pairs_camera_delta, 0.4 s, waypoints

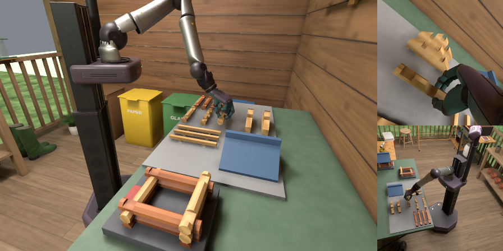R 161 -47 919, 3 90 43, 95 11 -29, 21, tips 15 29 124, 23 65 125, 6 65 125, -10 40 60, -21 40 54. Base. Camera 438, 2 -89 -45

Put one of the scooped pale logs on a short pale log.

position x=-52 y=+11 z=-96 rotation rx=+0.2 ry=-0.1 rz=+0.1 grip=-15 thumb thumb_x=+2 thumb_y=+20 thumb_z=-6 index index_x=+0 index_y=-9 index_z=-3 middle middle_x=+0 middle_y=-9 middle_z=-3 ring ring_x=+0 ring_y=+1 ring_z=-3 little little_x=+0 little_y=+1 little_z=-2 | base forward=+0 left=+0 turn_left=+0.0
